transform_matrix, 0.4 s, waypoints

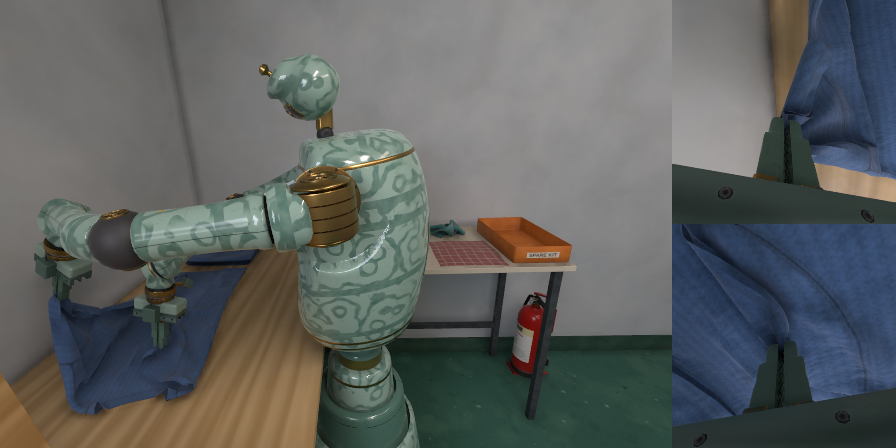R 508 54 841, 16 12 -98, -98 12 -15, 4. L 700 72 1000, 44 -12 -89, -84 30 -46, 4. Base. Camera 34 728 1357, 2 -95 -31, -100 -1 -4
right matrix: -0.102 -0.981 0.163 0.508 -0.985 0.122 0.118 0.054 -0.136 -0.148 -0.980 0.841; gripper: 0.004
left matrix: -0.324 -0.837 0.441 0.700 -0.945 0.303 -0.121 0.072 -0.033 -0.456 -0.889 1.000; gripper: 0.004
base: 0.000 0.000 0.000

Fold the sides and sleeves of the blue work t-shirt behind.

right matrix: -0.083 -0.958 0.276 0.544 -0.974 0.136 0.181 0.051 -0.211 -0.253 -0.944 0.867; gripper: 0.005
left matrix: -0.324 -0.837 0.442 0.700 -0.946 0.303 -0.120 0.071 -0.033 -0.457 -0.889 1.000; gripper: 0.005
